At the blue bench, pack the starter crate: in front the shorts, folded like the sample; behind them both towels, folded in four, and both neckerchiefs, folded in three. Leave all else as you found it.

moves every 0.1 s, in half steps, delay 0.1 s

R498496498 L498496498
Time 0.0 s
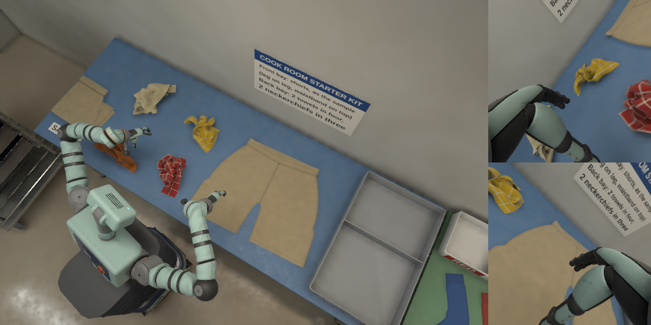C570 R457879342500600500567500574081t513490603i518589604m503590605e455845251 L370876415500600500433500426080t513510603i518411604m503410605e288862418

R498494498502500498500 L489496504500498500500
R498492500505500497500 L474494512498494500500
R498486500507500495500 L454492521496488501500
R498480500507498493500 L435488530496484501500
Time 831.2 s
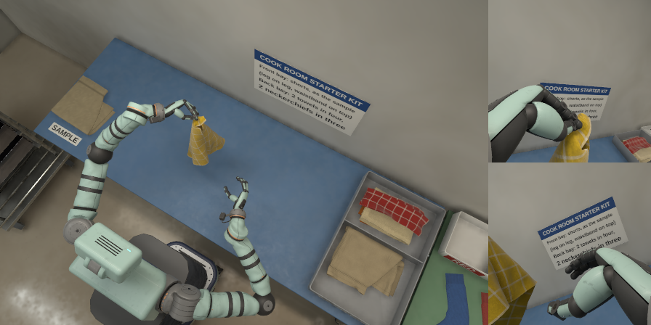C570 R478841352448521582581484556049t513509605i518570605m503570605e505868240 L449780395581546463454511412000t510461602i517466602m503457607e351815375

R485508504512504512500 L498498498484500485500
R490506502509502509500 L498498498489500490500
L498498498495500495500
R496498497502500502500
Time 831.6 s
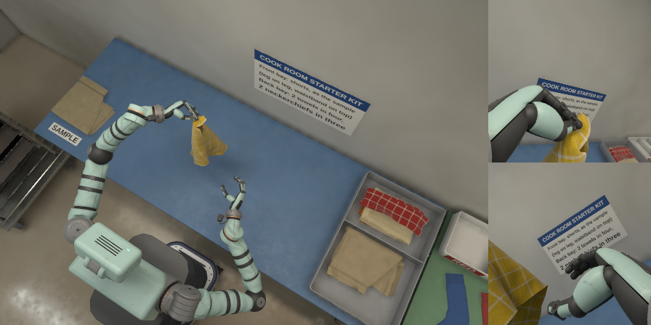C570 R476842353448510585584486553049t513509605i518570605m503570605e499876241 L449780395585535460455506411000t510461602i517466602m503457607e350817375

hold
hold
hold
hold
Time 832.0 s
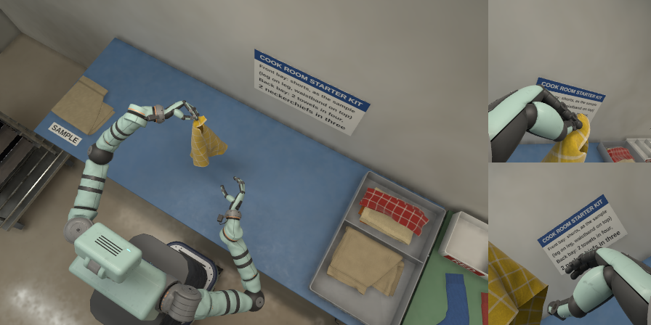C570 R475842353448509585584487552049t513509605i518570605m503570605e499877241 L450780395585534459455506411000t510461602i517466602m503457607e350818375

hold
hold
hold
hold
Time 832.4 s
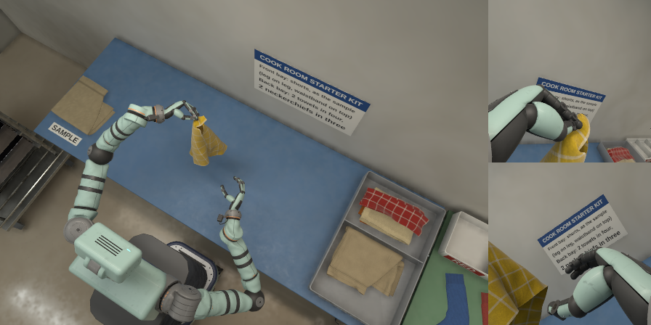C570 R475842353448509585584487552049t513509605i518570605m503570605e499877241 L450780395585534459455506411000t510461602i517466602m503457607e350818375

hold
hold
hold
hold
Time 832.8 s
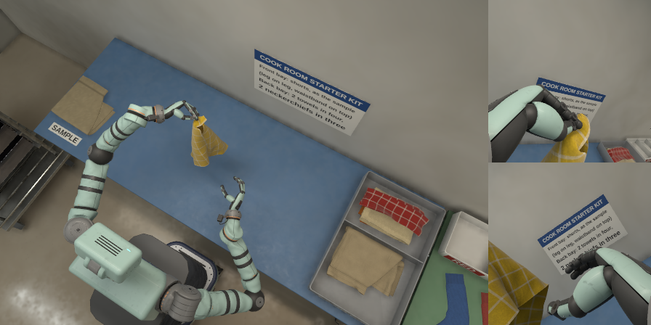C570 R475842353448509585584487552049t513509605i518570605m503570605e499877241 L450780395585534459455506411000t510461602i517466602m503457607e350818375

hold
hold
hold
hold
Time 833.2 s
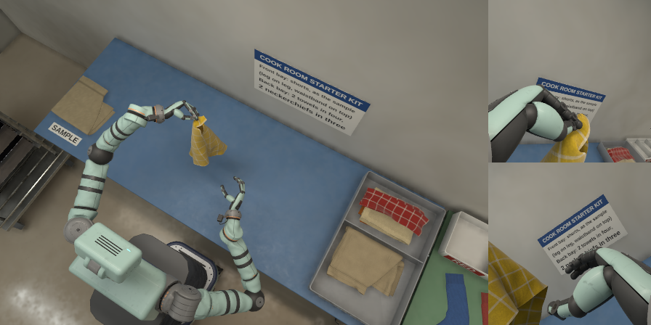C570 R475842353448509585584487552049t513509605i518570605m503570605e499877241 L450780395585534459455506411000t510461602i517466602m503457607e350818375

hold
hold
hold
hold
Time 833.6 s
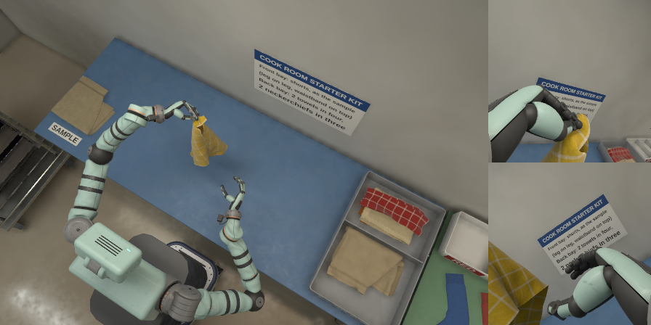C570 R475842353448509585584487552049t513509605i518570605m503570605e499877241 L450780395585534459455506411000t510461602i517466602m503457607e350818375

hold
hold
hold
hold
hold
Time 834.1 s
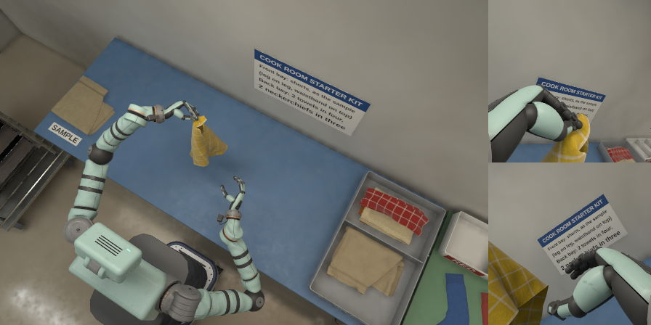C570 R475842353448509585584487552049t513509605i518570605m503570605e499877241 L450780395585534459455506411000t510461602i517466602m503457607e350818375

hold
R498504500504500503500 L497492495500502500500
R498512500507498505500 L495486491500506500500
R498520498513496508500 L494482487500510500500
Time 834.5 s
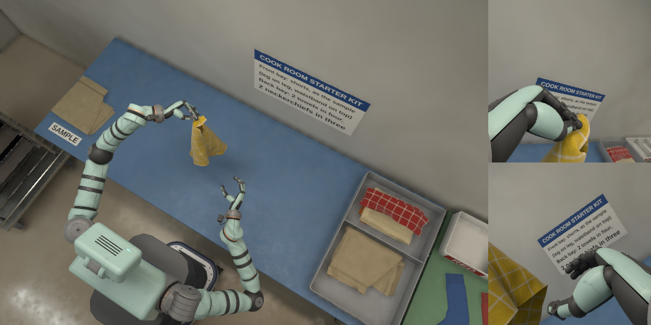C570 R475843353448507585584487552049t513509605i518570605m503570605e498878241 L449779394584534458454506411000t510461602i517466602m503457607e350817375

R498528498514494512500 L494478485500512500500
R496530499514492512500 L493476481500514500500
R496528501514494512500 L493474481500514500500
R496526501516494513500 L495476481500514500500
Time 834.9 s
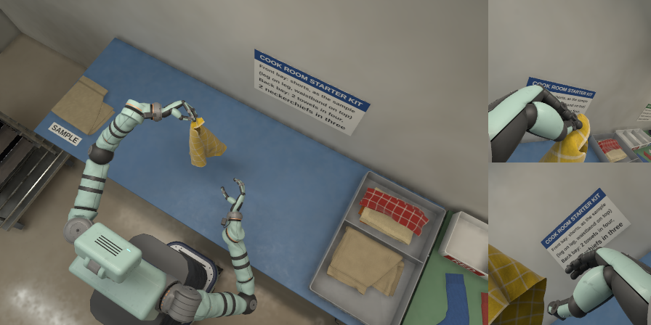C570 R475850353444492582583489555049t513509605i518570605m503570605e489888238 L448774390579534449445505417000t510461602i517466602m502457607e352814375

R496524501516494515500 L497478477500514498500
R494522501514494514500 L498478475500514498500
R493520503514494512500 L496478477500514500500
R493518503516494513500 L496480475500514500500t507474484
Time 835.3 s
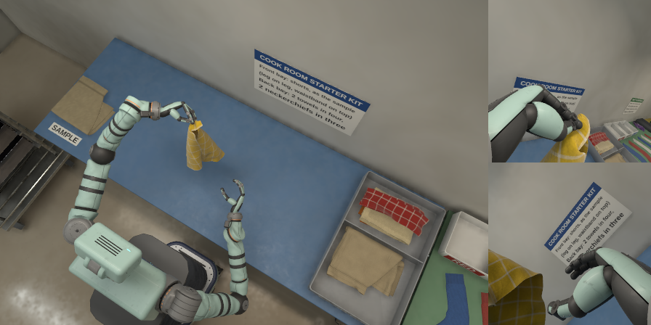C570 R474855353442478578581491558049t513509605i518570605m503570605e483893238 L448770386574534442437506423000t510461602i517466602m502457607e354813374

R493516503516494513500 L498480473500516500500
R493512505514492512500 L498482473500516500500
R493510505512490512500 L498482473500518500500
R491510507510490514500 L500482472500518500500
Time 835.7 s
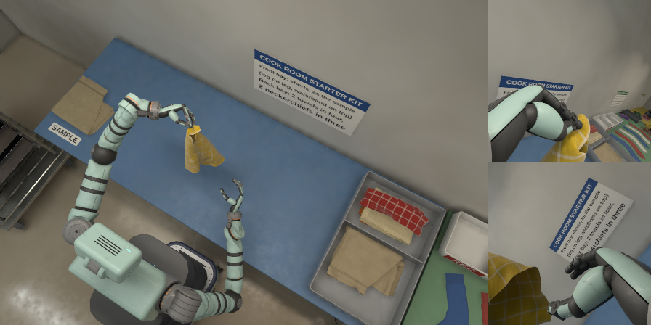C570 R473858355440463572579492561049t513509605i518570605m503570605e476897239 L448767380567534434428506431000t510461602i517466602m502457607e357810373

R486508510510492514500 L503482468500518500500
R484506512512492512500 L501482466500518500500
R482506513512490512500 L501484466500520500500
R479506515510490514500 L504484464500520500500
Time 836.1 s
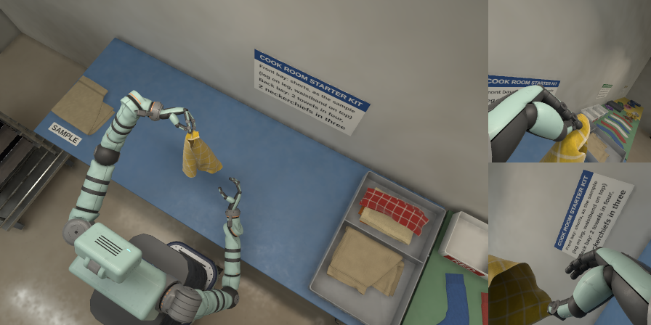C570 R470860357440451564575494566049t513509605i518570605m503570605e472899243 L448764374556534425419505442000t510460602i517466602m502457608e361807371

R479506517510492514500 L506484462500518498500
R479504519512492512500 L506486460500518498500
R477502519512490512500 L504486460500518500500
R479500515509492509500 L503488466500516500500
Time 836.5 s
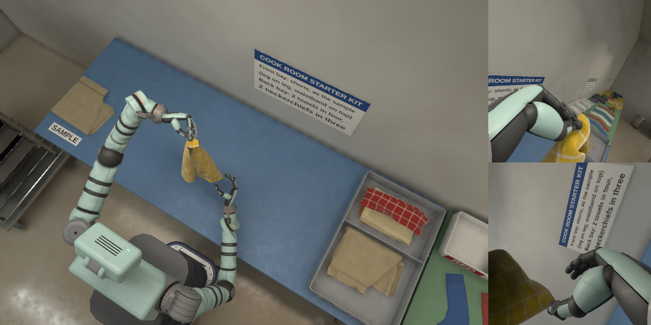C570 R466861361441440555571495571049t513509605i518570605m503570605e468900249 L450761365545534417411506454000t510460601i517467602m502457608e366804368

R486500510505496507500 L502492476500512500500
L500496486
R496496499 L499496494
R498496498500498500500
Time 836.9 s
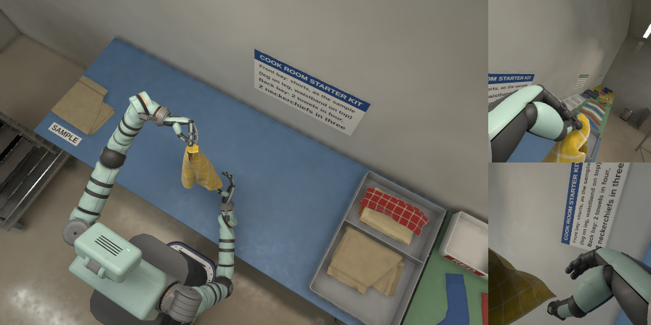C570 R464862363443436551569496573049t513509605i518570605m503570605e466900252 L450760361539534414408506460000t510460601i517467602m502456608e369803366

hold
hold
hold
hold
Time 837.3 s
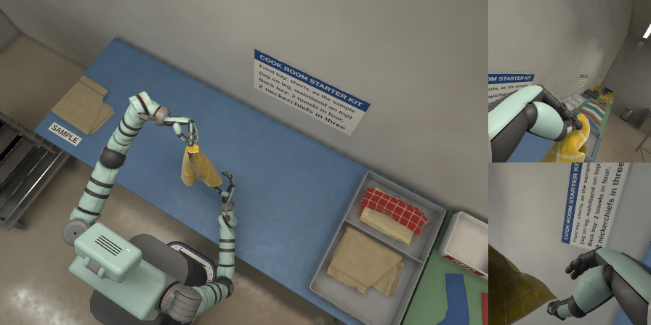C570 R464862363442436550568496573049t513509605i518570605m503570605e467900252 L450760361539534414408506460000t510460601i517467602m502456608e369803366

hold
R498498498
hold
hold
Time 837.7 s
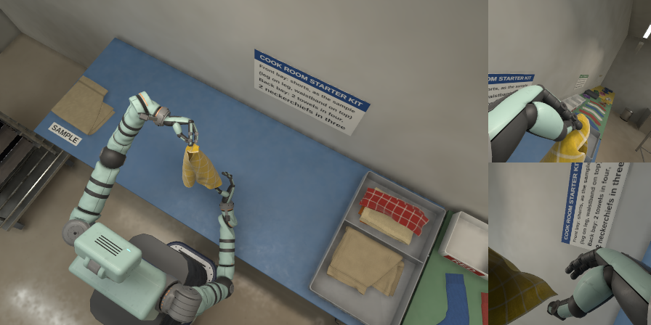C570 R464862363442436550568496573049t513509605i518570605m503570605e467900252 L450760361539534414408506460000t510460601i517467602m502456608e369803366

hold
hold
hold
hold
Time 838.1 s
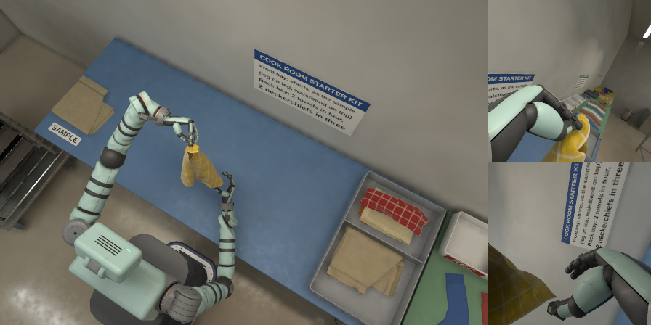C570 R464862363442436550568496573049t513509605i518570605m503570605e467900252 L450760361539534414408506460000t510460601i517467602m502456608e369803366

hold
hold
hold
hold
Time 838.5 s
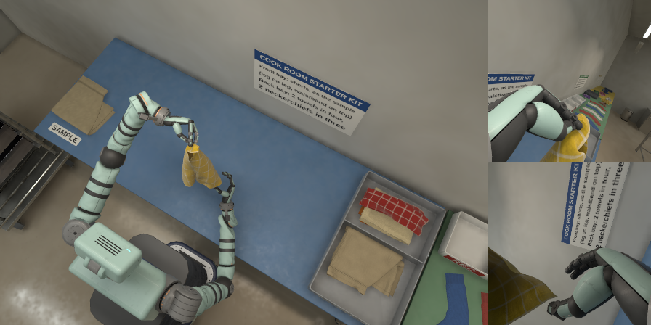C570 R464862363442436550568496573049t513509605i518570605m503570605e467900252 L450760361539534414408506460000t510460601i517467602m502456608e369803366

hold
hold
hold
hold
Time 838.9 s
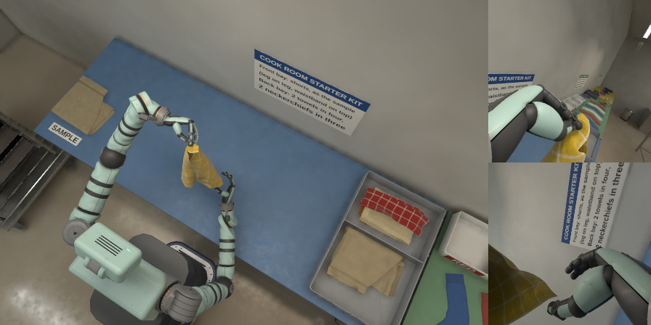C570 R464862363442436550568496573049t513509605i518570605m503570605e467900252 L450760361539534414408506460000t510460601i517467602m502456608e369803366

hold
hold
hold
hold
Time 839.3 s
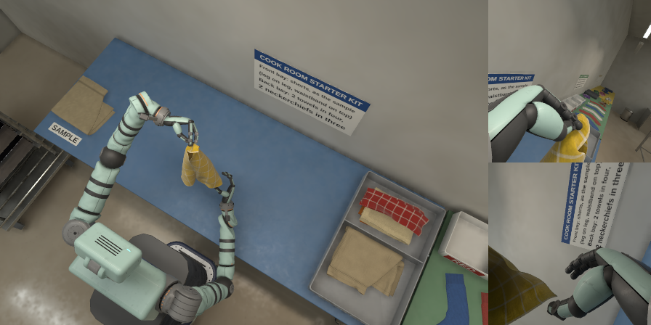C570 R464862363442436550568496573049t513509605i518570605m503570605e467900252 L450760361539534414408506460000t510460601i517467602m502456608e369803366

hold
hold
hold
hold
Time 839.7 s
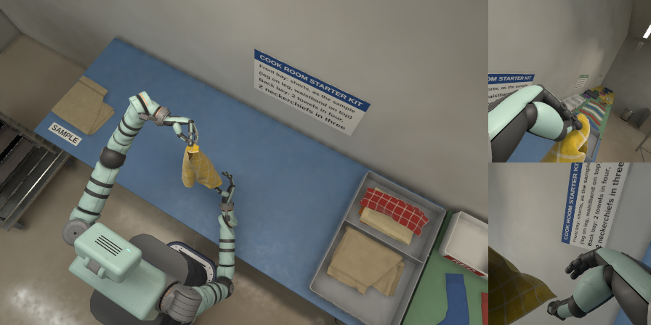C570 R464862363442436550568496573049t513509605i518570605m503570605e467900252 L450760361539534414408506460000t510460601i517467602m502456608e369803366

hold
hold
hold
hold
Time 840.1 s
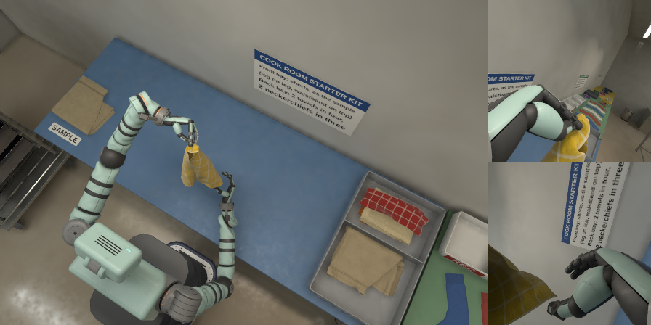C570 R464862363442436550568496573049t513509605i518570605m503570605e467900252 L450760361539534414408506460000t510460601i517467602m502456608e369803366

R497494504t500501500i500499500m500499500
R497490508t500504500i500498500
R495484509t501515498i500490499m500495499
R494480513t500502500i500498500m500499500
R492480513t501514498i500490499m500493499
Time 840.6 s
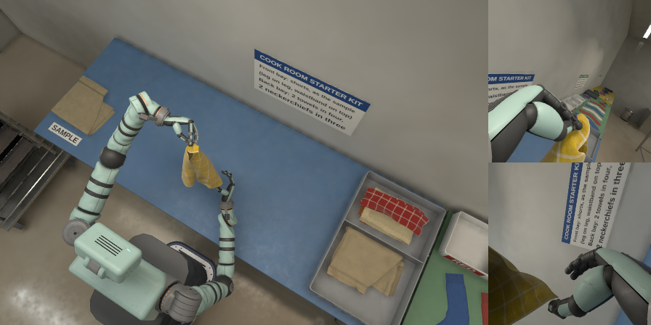C570 R463860364442436550568496573042t513513604i518567605m503568605e466900254 L450760361539534414408506460000t510460601i517467602m502456608e369803366

R488480512t499495500i500503500m500500501
R486480510
R486482510t499492501
R484482510m500501500
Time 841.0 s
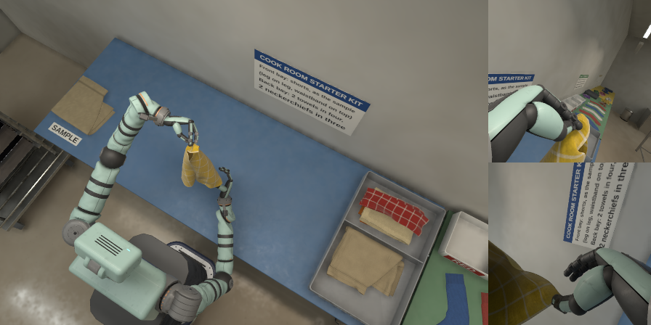C570 R461857367442436550568496573036t513516604i518564605m503566606e466899258 L450760361539534414408506460000t510460601i517467602m502456608e369803366

R484482510
R485482508
R485482508
R487484506
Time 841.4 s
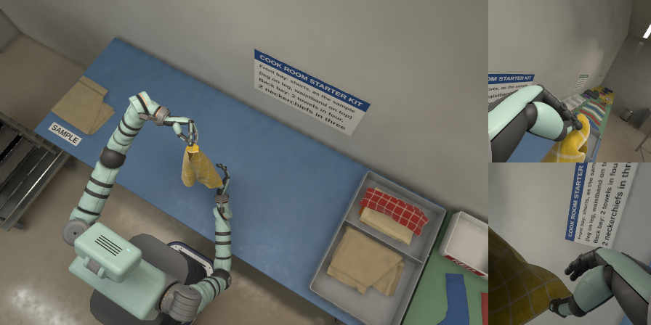C570 R458853370442436550568496573042t512512605i518566605m503566606e464899261 L450760361539534414408506460000t510460601i517467602m502456608e369803366

R489488504
R494492501
hold
hold
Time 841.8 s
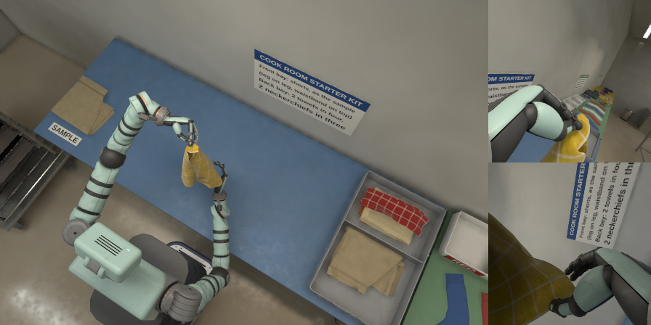C570 R456851371442436550568496573042t512512605i518566605m503566606e462899263 L450760361539534414408506460000t510460601i517468602m502456608e369803366

Rt500504500i500498501m500497500
Rt500506500i500496501m500494500
Ri500495500
Rt500505500i500494500m500494500
Rt500505500i500494500m500494500
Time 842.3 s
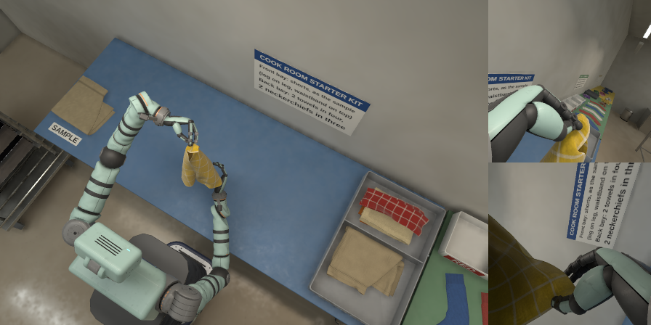C570 R456851371442436550568496573032t512517605i518562605m503561606e462899262 L450760361539534414408506460000t510460601i517468602m502456608e369803366

R498496498t500505500i500495500m500494500
Rt500505500i500494500m500494500
Rt500505500i500494500m500494500
Rt500505500i500494500m500494500
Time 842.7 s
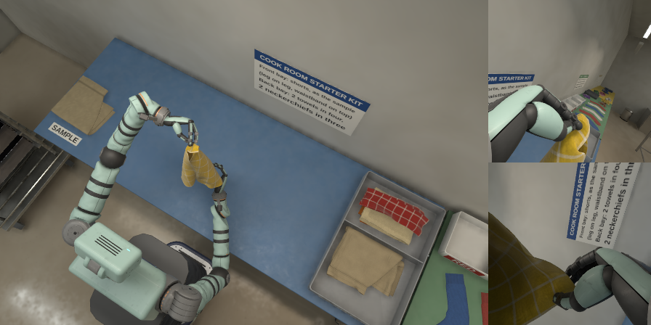C570 R456851371442436550568496573020t513522605i518556606m503554606e462899262 L450760361539534414408506460000t510460601i517468601m502456608e369803366

Rt500505500i500494500m500494500
Rt500506500i500494500m500494500
Rt500506500i500494500m500494500
Rt500506500i500493500m500494500
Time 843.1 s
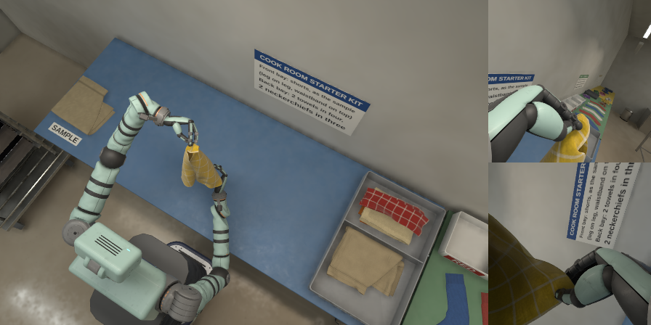C570 R456851371442436550568496573005t513529605i518548606m503546606e462899262 L450760361539534414408506460000t510460601i517468601m502456608e369803366

Rt500506499i500494499m500496499
Rt500506499i500493498m500494499
Rt500506500i500494498m500495499
R498496500t500505500
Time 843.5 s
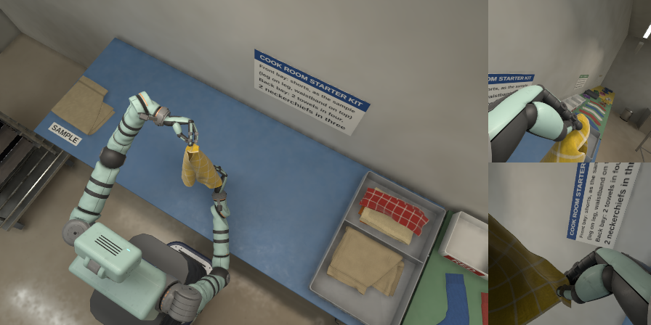C570 R456851371442436550568496573000t513532605i518544606m503542606e462899262 L450760361539534414408506460000t510460601i517468601m502456608e369803366

Rt501516494i498489496m501495497
Rt503529485i497480490m501490494
R496496497t505538477i496474485m502486492
hold
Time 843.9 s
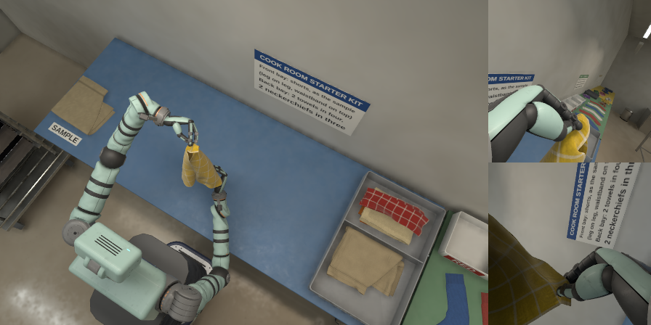C570 R456851372442436550568496573000t513532606i517542605m504541606e462899263 L450760361539534414408506460000t510460601i517468601m502456608e369803366

hold
Rm501492494
hold
R498496500
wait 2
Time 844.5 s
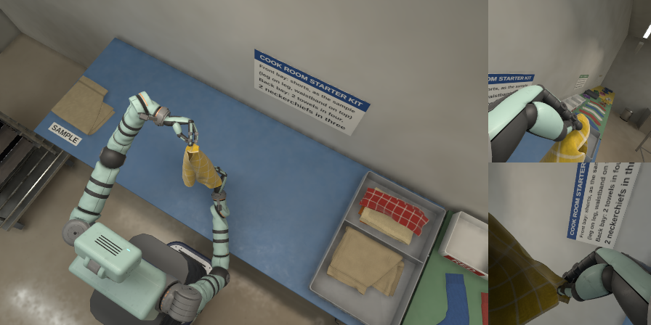C570 R456851372442436550568496573000t513534605i519542606m504535603e462899263 L450760361539534414408506460000t510460601i517468601m502456608e369803366

R498496498
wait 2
R503494494497504495500 L487502504502496500500
R507492491493506493500 L476508512504494501500
R512488488490508488500 L462512522506492503500
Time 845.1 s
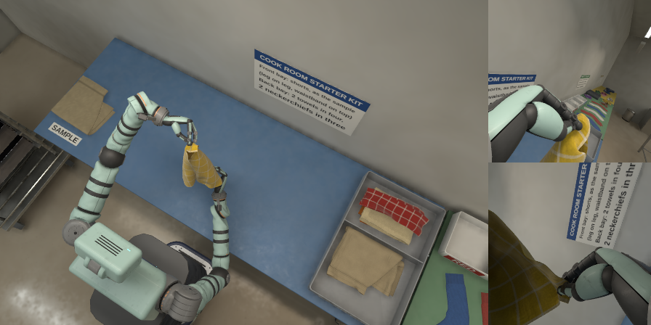C570 R456850371442438552569496572000t513534605i519542606m504535603e462899262 L449761362541535416409506459000t510460601i517468601m502456608e368803367

R517484484486510484500 L453514529508488503500
R517482482484512483500 L453518529508486503500
R517480482482512483500 L455520529508486503500
R517480482483512481500 L457520528510486504500
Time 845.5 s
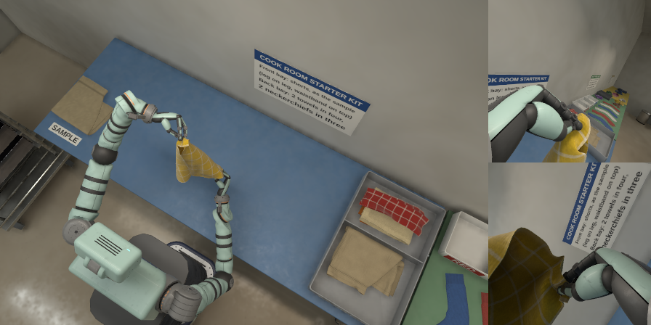C570 R460848369440451563574495567000t513534605i519542606m504535603e466899259 L440765369548540422413506450000t510460601i517468601m502456608e359807371

R517478484485512481500e538484488 L459518526510488504500
R517478484484512483500e540480490 L461520526510488504500
R517476484484510483500e542478492 L464520525510486504500
R516474486485506481500e554468494 L468520523508488503500
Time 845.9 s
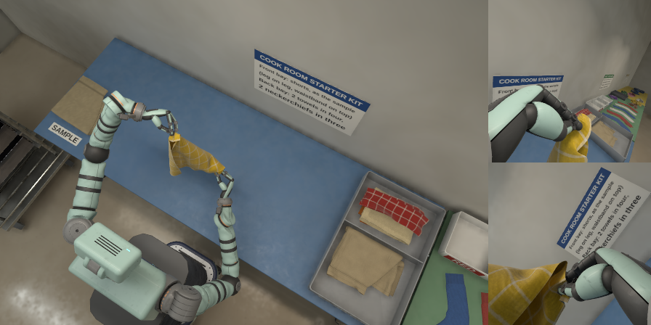C570 R464844366441470575580492560000t513535605i519543606m504535603e477895255 L430771377555547431420508441000t510460601i517468601m502457608e347812375

R514472488483502479500 L470522522507492505500
R516472486481498477500 L472522522507494505500
R516470486482494475500 L472520522507494505500
R516466486482492475500 L472522522508494503500
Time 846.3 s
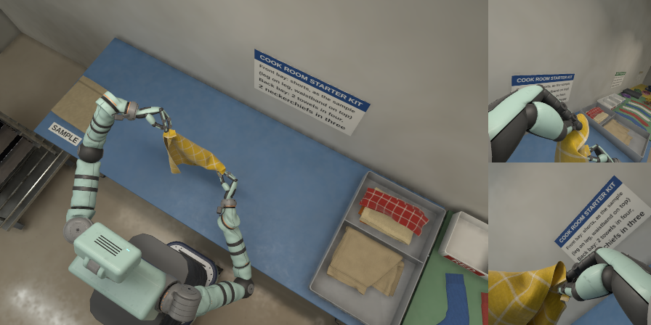C570 R467840364437489577578488561000t513535605i519543606m504535603e489886253 L425776382557552437423509437000t510460601i517468601m502457607e342814376

R516464486481494477500 L472522522508494503500
R514462486481494477500 L472522522507494505500
R514460486482492475500 L472520522507494505500
R514458488482492475500 L474522522507494505500
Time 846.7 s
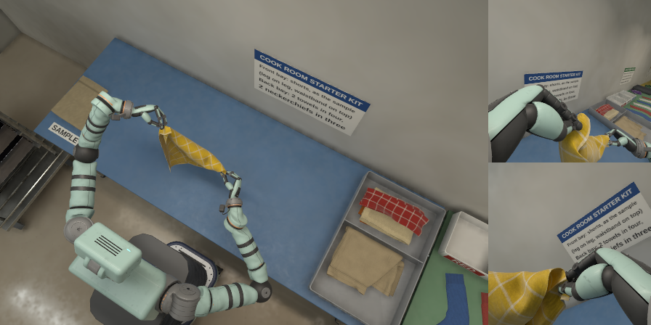C570 R471833361433512574572483567000t513536604i519543606m504535603e506864250 L419781387559557442425510434000t510460601i517468601m502457607e336817376

R514458488481494477500t505534479 L475524520508494503500
R514456488479494477500 L477526519508494503500
R514456490480492475500e514376486 L479524519507494505500
R511454492482492475500e503390494 L481524515507494505500
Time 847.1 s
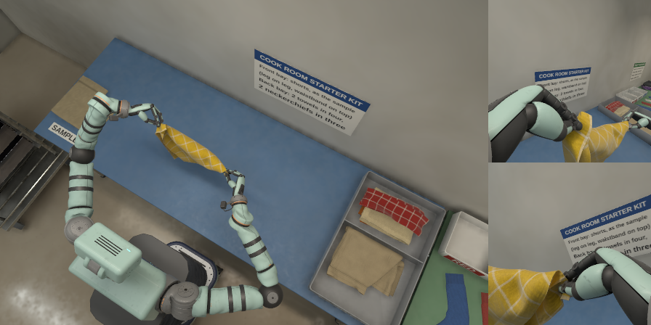C570 R475824359434537566564480575000t513537604i519544606m504535603e515831245 L414788393560562449429512431000t510460601i517468601m502457607e329821376

R511452492481494477500 L484528514508494503500
R509452493481494477500 L488528512508494503500
R505454497480492475500 L490528511507494505500
R502454500480492475500 L493530507507494505500
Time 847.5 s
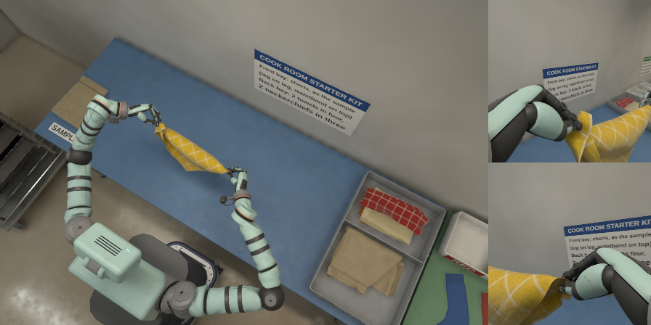C570 R478815357440557556556480580000t513537604i519544606m504535603e514815246 L411795397560567456432513428000t510460602i517468601m502457607e325825376

R502454502482494475500 L497532504508494503500
R497452504486494474500 L500534500507494505500e496526499
R495450505490494472500 L502534500505494505500
R494450511494494471500 L504536501505494505500
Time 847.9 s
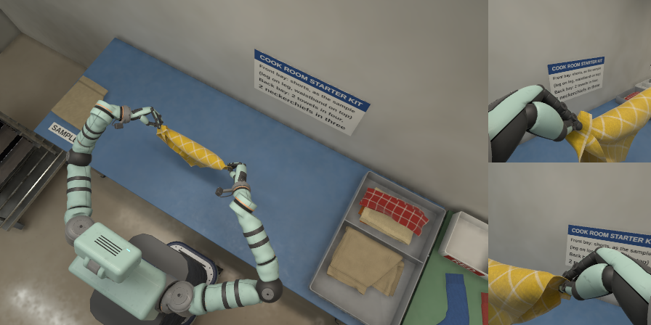C570 R478807358450573547549479585000t513538604i519544606m504535603e512810251 L411802398559571461434515426000t510460602i517468601m502457607e324829376

R494450515494494471500 L508540499507494507500
R489448519494494471500 L510544498507494507500
R486446522495494469500 L512544498505494505500
R486446526495494469500 L512546498505492505500
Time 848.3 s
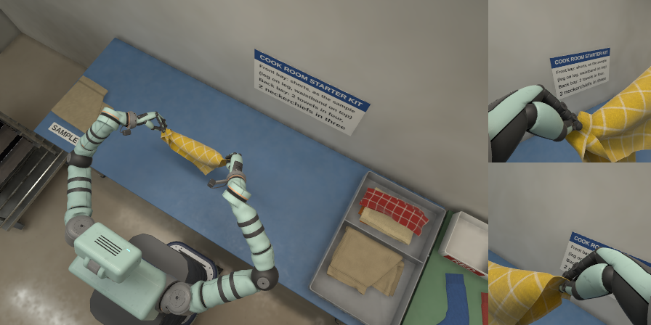C570 R477796362465584541539473588000t513538604i519544606m504535603e508802261 L413812398558575468437515424000t510460602i517468601m502457607e322833375

R483446530494494471500 L515548496505492505500
R479444531494494471500 L519550495507494505500
R479446529494494471500 L521548495507494505500
R484454524496494475500 L517540495505496505500e514528498
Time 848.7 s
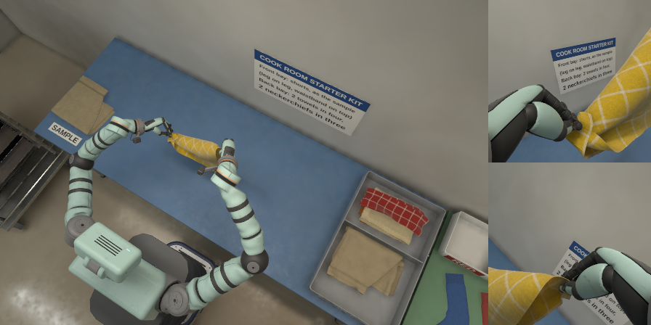C570 R474785369483592535527470591000t513539604i519544606m504536603e500793273 L417824398556578474441517421000t510460602i517468601m502457607e322839375

R489466519497496483500 L513528494504496503500
R495482507499498492500 L509512495
hold
hold
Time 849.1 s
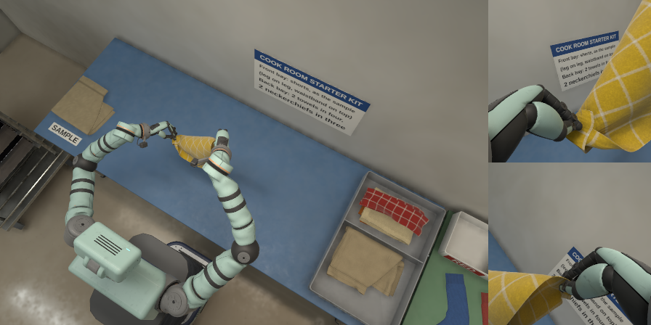C570 R472780373492594532521470593000t513539604i519544606m504536603e493788280 L420830398556580477443517420000t510460602i517468601m502457607e324843374

hold
hold
hold
hold
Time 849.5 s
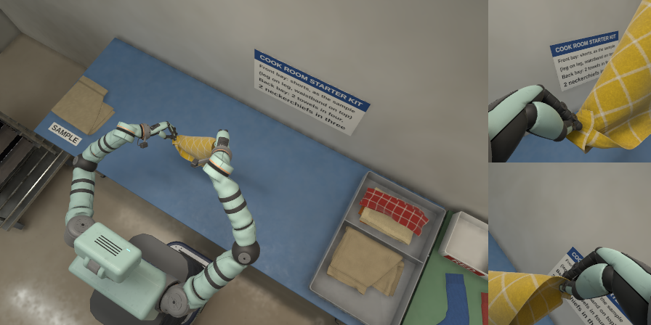C570 R472780372492594533522469593000t513539604i519544606m504536603e493788280 L420830398556580477443517420000t510460602i517468601m502457607e324843374

R498496498 L501496496
hold
hold
hold
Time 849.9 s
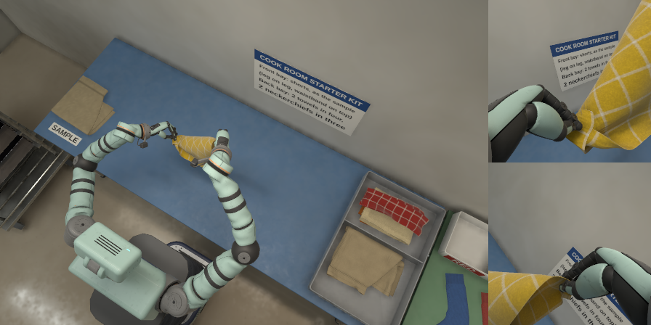C570 R472779373492594533522469593000t513539604i519544606m504536603e493788280 L420830398556580477443517420000t510460602i517468601m502457607e324843374

L500498498
hold
hold
hold
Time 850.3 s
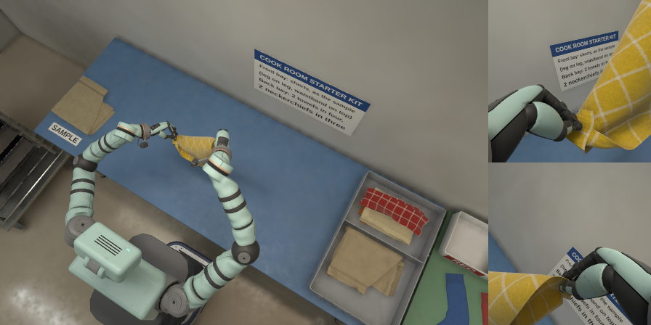C570 R472779373492594533522469593000t513539604i519544606m504536603e493788280 L420830398556580477442517420000t510460602i517468601m502457607e324843374

hold
hold
hold
hold
